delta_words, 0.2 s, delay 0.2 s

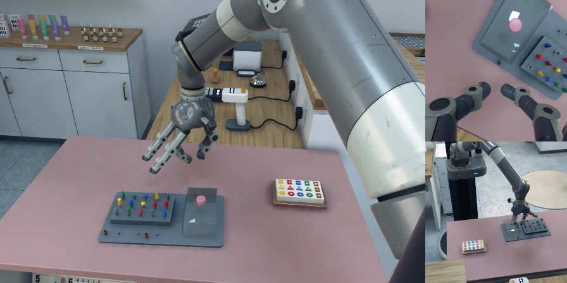R -44 548 774, 0 100 0, -88 0 -47, 15, tips 0 -21 176, 30 125 157, 0 18 178, -30 125 157. Base. Camera 697, 1 55 84, 100 -1 0

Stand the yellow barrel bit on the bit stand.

R left 1 near 1 tipaway 0 close 1t500500500i500500500m500500500r500500500 B524502615
